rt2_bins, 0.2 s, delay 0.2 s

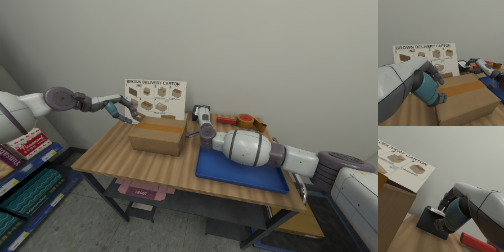R 913 -116 79, 81 -1 -58, 58 -13 81, 28, tips 21 34 153, 30 82 154, 6 82 154. L 759 251 189, 0 -59 -81, -95 25 -18, 27, tips 21 -34 153, 30 -82 155, 6 -82 154. Base. Camera 225 -5 535, 79 -4 -61, -6 -100 0

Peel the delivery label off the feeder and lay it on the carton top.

0 129 128 128 128 128 128 195 128 128 128 128 128 128 128 128 128 128 128 128 128 128 128 197 128 128 128 128 128 128 128 128 128 128 128 128
